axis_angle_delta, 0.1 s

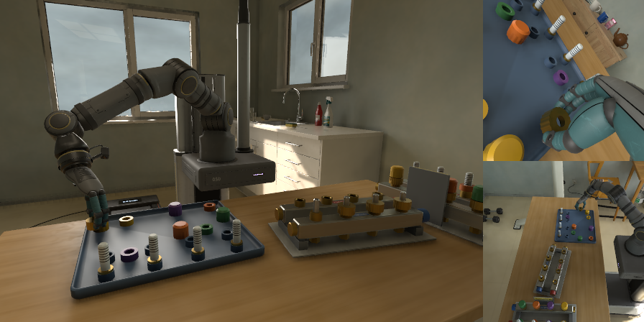R 409 -389 56, 0 0 -100, 93 36 0, 29, tips 13 18 104, 20 59 105, 6 61 105. Base. Camera 1050 -328 307, -90 39 -21, 39 92 0

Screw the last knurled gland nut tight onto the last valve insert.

position: 0.6 1.2 0.9; rotation: 0.02 -0.01 1.00 1.0; gripper: 1.4; thumb: 0.1 1.6 -0.4; index: -0.1 -0.7 -0.2; middle: 0.0 -0.9 -0.3
base: 0.0 0.0 0.0
